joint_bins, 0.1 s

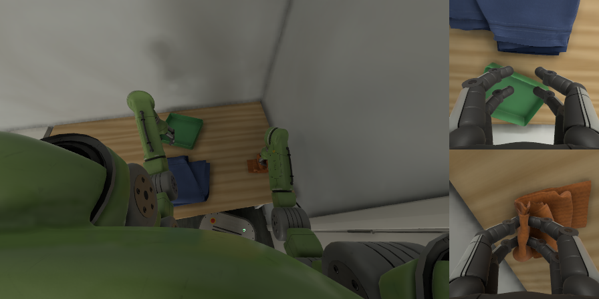R joints -15 -11 45 68 129 124 55, 481 -125 42, 6 -11 -99, -8 99 -12, 4, tips 18 -8 146, 18 12 143, -18 8 144, -18 -12 146. L joints 33 -22 73 63 64 -153 -35, 403 406 158, 0 0 -100, -41 91 1, 32, tips 18 24 147, 18 -24 146, -18 -24 146, -18 24 146. Torso joints 743. Base. Camera 96 18 791, 46 12 -88, 26 -97 0

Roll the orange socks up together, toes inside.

119 127 130 127 114 130 132 0 128 128 128 128 128 128 128 128 128 128 128 128 128 128 128 128 128 128 128 65 128 128 128 128 128 128 128 128 128 128 128 128 128 128 128 128
